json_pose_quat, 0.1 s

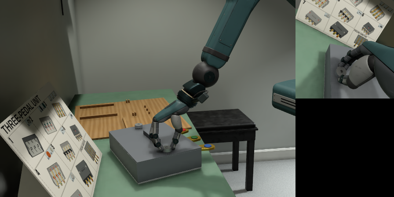R 125 556 869, -20 10 -98, 43 90 0, 16, tips 8 30 123, 24 60 125, 9 62 125. Base. Camera -713 863 1261, 92 -28 -27, -30 -95 -4
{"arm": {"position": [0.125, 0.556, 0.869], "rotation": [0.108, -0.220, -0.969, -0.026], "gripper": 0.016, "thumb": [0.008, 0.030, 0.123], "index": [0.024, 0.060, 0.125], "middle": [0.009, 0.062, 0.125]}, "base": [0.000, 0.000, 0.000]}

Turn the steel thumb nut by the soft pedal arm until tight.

{"arm": {"position": [0.126, 0.556, 0.868], "rotation": [0.140, -0.262, -0.954, -0.040], "gripper": 0.001, "thumb": [0.024, 0.062, 0.109], "index": [0.020, 0.041, 0.117], "middle": [0.006, 0.045, 0.117]}}
